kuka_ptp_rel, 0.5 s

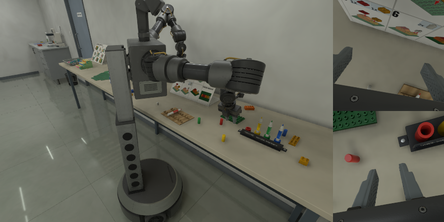R joints 101 58 -122 129 -47 -24 -57, 471 -296 92, 38 22 -90, 48 -88 -1, 34. L joints 140 36 -147 144 -48 8 -145, 350 298 198, -1 0 -100, 57 -82 -1, 110. Torso joints 775. Base. Camera -55 -1015 606, 19 86 -48, 97 -22 -2

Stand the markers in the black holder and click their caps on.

R: PTP_REL {A1 1.74, A2 -28.13, A3 1.73, A4 0.87, A5 -11.80, A6 15.92, A7 33.37}
L: PTP_REL {A1 -0.13, A2 -0.01, A3 0.01, A4 -0.03, A5 0.00, A6 -0.10, A7 -0.02}
